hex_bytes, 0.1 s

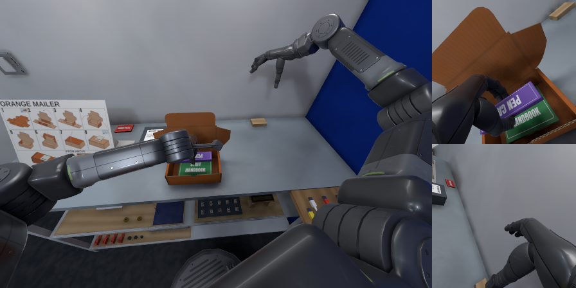R 200 230 609, -20 97 17, -73 -26 64, 96, tips 15 -14 122, 21 107 124, 4 108 124, -13 108 121, -28 106 102. L -85 442 366, 0 100 10, 7 10 -99, 34, tips 15 -20 124, 23 -69 125, 6 -69 125, -10 -43 56, -22 -42 51. Base. Head -27 44. Camera 1403, 1 71 70, 100 -1 0

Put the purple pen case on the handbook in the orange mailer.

8008008008008008000008008008008008008008008008008008008008008008008017FE81B800800800CCD800800800800800800800800800800800800800800800800800800800800
